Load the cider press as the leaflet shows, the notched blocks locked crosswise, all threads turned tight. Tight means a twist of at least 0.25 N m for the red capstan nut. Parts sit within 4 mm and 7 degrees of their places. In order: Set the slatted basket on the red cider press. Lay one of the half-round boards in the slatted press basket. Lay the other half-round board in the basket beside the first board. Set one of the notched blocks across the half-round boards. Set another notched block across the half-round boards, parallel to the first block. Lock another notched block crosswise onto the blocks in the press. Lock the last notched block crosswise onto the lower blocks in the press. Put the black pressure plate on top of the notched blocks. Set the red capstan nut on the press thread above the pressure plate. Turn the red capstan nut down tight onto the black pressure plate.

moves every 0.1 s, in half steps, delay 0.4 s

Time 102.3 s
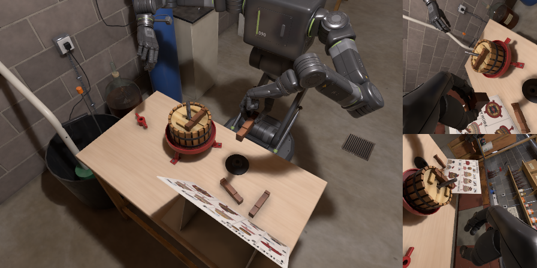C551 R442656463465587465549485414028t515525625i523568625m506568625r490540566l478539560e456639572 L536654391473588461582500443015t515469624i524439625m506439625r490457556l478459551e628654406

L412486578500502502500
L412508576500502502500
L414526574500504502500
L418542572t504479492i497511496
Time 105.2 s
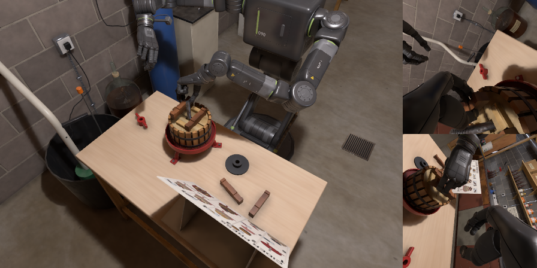C551 R442656463465587465549485414028t515525625i523568625m506568625r490540566l478539560e456639572 L480681437470588463579501439015t515469624i523439625m506439625r490457556l478459551e583663421

L506520498t501485495i499508497m499507497
L506518498
L506512498i499507498
L504506500
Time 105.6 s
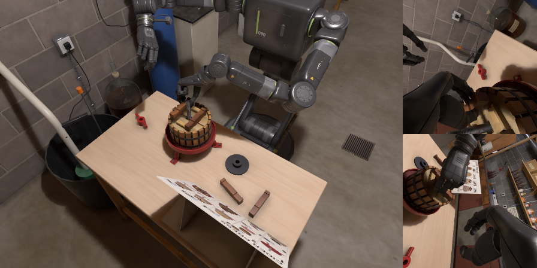C551 R442656463465587465549485414028t515525625i523568625m506568625r490540566l478539560e456639572 L480684438470588462578500438015t514469624i523439625m506439625r490457556l478459551e583664421

L502502500t501482494i499509497m500509496
hold
hold
Lt501491498i499504499m500504499
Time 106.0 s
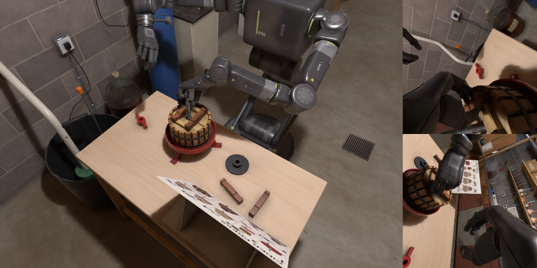C551 R442656463465587465549485414028t515525625i523568625m506568625r490540566l479539560e456639572 L481688437470588462578500438015t514469624i523439625m506439625r490457556l478459551e585666421

Lt501500500i499500500m499500500
Lt500501500i500499500m500499500
L502498500t500501500i500498500m500498500
Lt500501500i500498500m500498500
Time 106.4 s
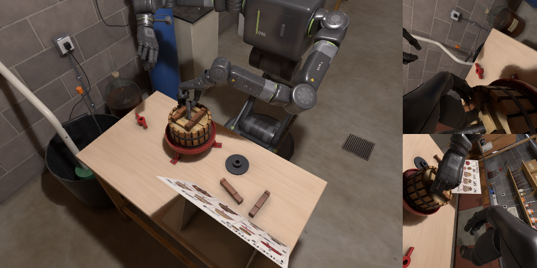C551 R442656463465587465549485414028t515525625i523568625m506568625r490540566l478539560e456639572 L481688437470588462578500438015t514469624i524439625m506439625r490457556l478459551e585666421

Lt500502500i500497500m500497500
Lt500504500i500496500m500496500
Lt500503500i500496500m500496500r500501502l500501502
Lr500502504l500501503
Lt501500500r501503505
Lr500501506l501501505
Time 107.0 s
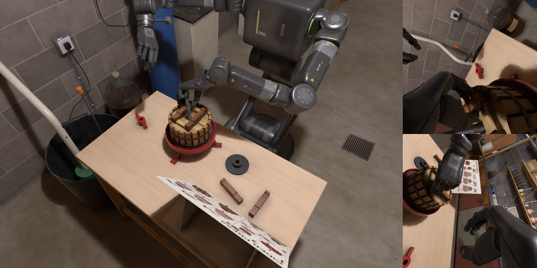C551 R442656463465587465549485414028t515525625i523568625m506568625r490540566l478539560e456639572 L481688437470588462578500438021t514472624i523436625m506436625r490457556l478459551e585666421

hold
Lr500500504l500500503
Ll500500502
Lr500500502
